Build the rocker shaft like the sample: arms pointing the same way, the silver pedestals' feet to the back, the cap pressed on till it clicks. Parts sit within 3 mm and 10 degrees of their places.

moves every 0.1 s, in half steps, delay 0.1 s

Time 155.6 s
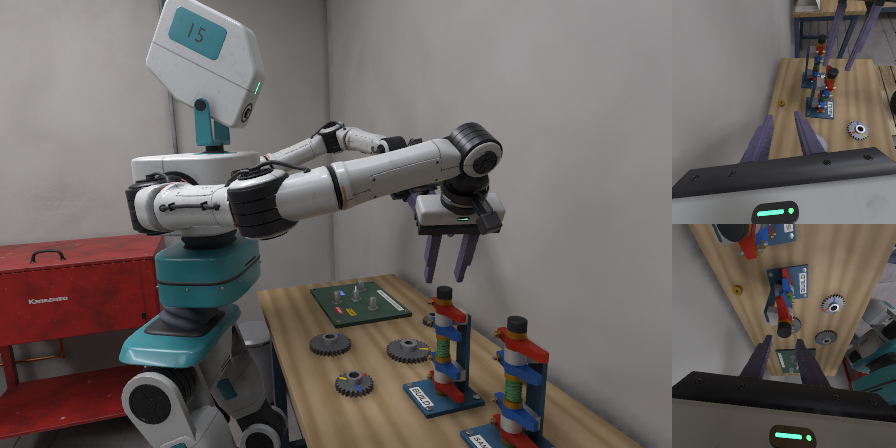C511 R545558435498587550400500497044e474518393 L560554484537571441415500447039e497497589

R421456461
R402470451e416492427
R401478450e415496435
R417486460
R444490474
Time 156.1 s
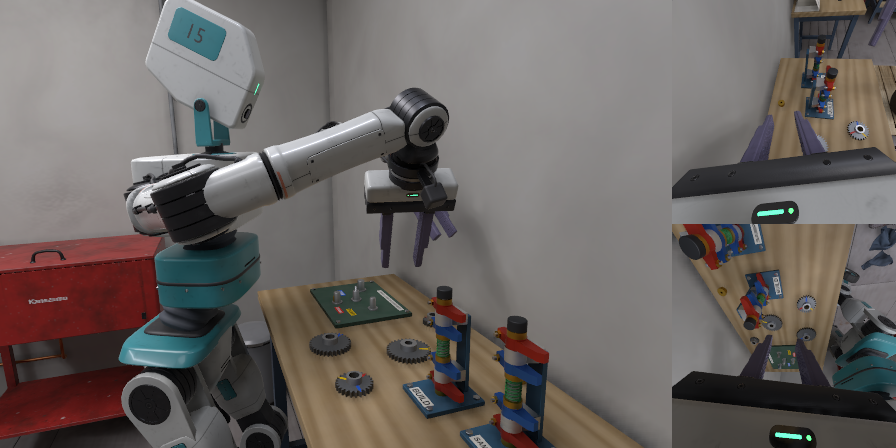C511 R522550423499587550400500497044e454517377 L559553484537571441415500447039e497497589

R470496486
R488500495
hold
hold
hold
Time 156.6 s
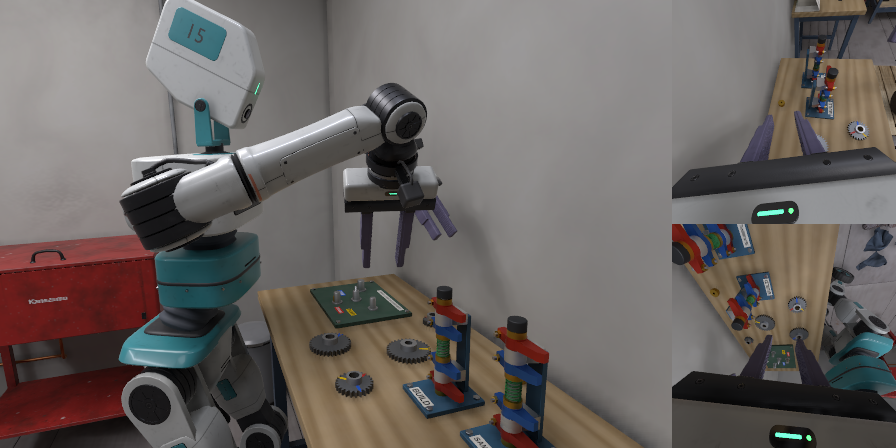C511 R518549422498587550400500497044e450517375 L560553484537571441415500447039e497497589

hold
hold
hold
hold
hold
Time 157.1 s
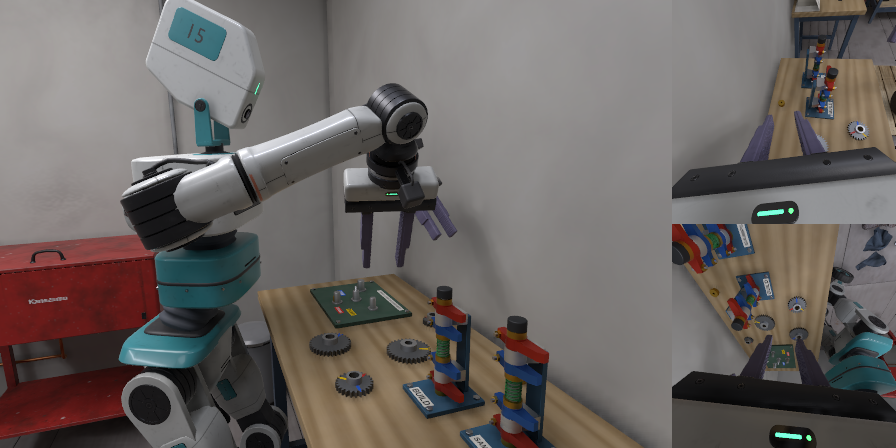C511 R518549422498587550400500497044e450517375 L559553484537571441415500447039e497497589

done
